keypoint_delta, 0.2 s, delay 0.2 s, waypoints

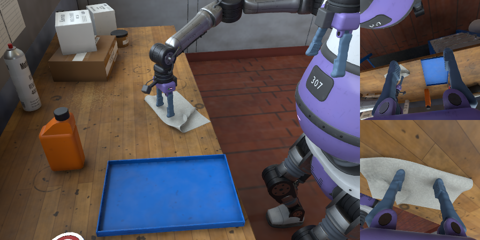R -55 615 894, 1 100 0, -52 0 85, 68. L 345 304 639, 0 100 0, 15 0 -99, 100. Camera 645, 0 60 80, 100 0 0

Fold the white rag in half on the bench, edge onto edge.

R502519501497501500496499500 L500500500
